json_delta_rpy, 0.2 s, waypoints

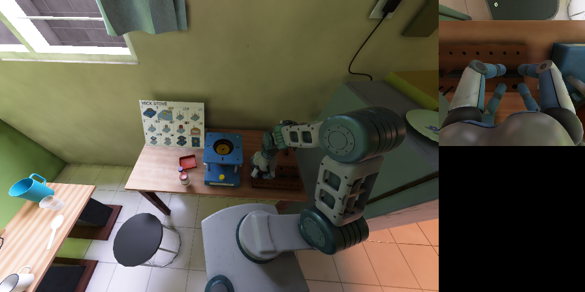R 339 -130 72, 0 0 -100, 87 50 0, 41, tips 0 -30 158, 30 0 158, 0 31 158, -31 0 158. Base. Head -11 52. Camera 13 149 772, 60 -12 -79, -19 -98 0

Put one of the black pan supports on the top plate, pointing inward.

{"arm": {"position": {"x": 0.3, "y": 0.0, "z": 0.4}, "rotation": {"roll": 0.0, "pitch": -0.1, "yaw": 0.1}, "grip": 0.21, "thumb": {"thumb_x": 0.0, "thumb_y": 6.0, "thumb_z": -2.0}, "index": {"index_x": -8.0, "index_y": 0.0, "index_z": -3.0}, "middle": {"middle_x": 0.0, "middle_y": -8.0, "middle_z": -3.0}, "ring": {"ring_x": 8.0, "ring_y": 0.0, "ring_z": -3.0}}, "head": {"pan": 0.1, "tilt": 0.0}}
